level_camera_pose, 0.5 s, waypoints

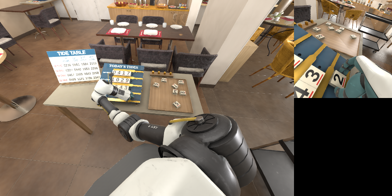R -139 603 495, 3 93 36, 99 1 -11, 42, tips 16 18 125, 24 75 126, 7 75 125, -10 43 56, -22 42 51. Base. Head -40 50. Camera 674, 1 78 62, 100 -2 0
R465651374503593536599501489042t500500500i500500500m500500500r500500500l500500500 B500500500 E500500

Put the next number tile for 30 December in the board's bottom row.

R475641376490595530597503523054t499494500i499506500m500506500r500498508l501497507 B499500500 E501500
